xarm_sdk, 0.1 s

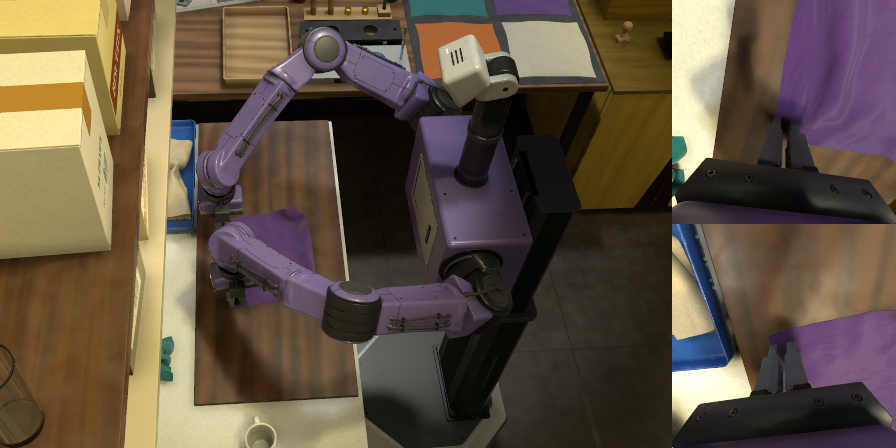R 554 -121 14, 0 0 -100, -100 -5 0, 10. L 530 74 14, 1 0 -100, -99 -14 -1, 11. Base. Camera 494 979 1540, -11 -58 -81, -99 10 6
right.set_servo_cartesian([553.8, -120.9, 13.5, -179.8, 0.1, -87.0])
right.set_gripper_position(94)
left.set_servo_cartesian([530.4, 74.1, 13.7, -179.5, 0.0, -82.1])
left.set_gripper_position(103)
base.move(0.0, 0.0, 0.0)

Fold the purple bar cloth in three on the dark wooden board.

right.set_servo_cartesian([549.8, -121.3, 10.4, -179.8, 0.1, -87.0])
right.set_gripper_position(67)
left.set_servo_cartesian([527.5, 73.6, 11.5, -180.0, 0.1, -82.1])
left.set_gripper_position(76)
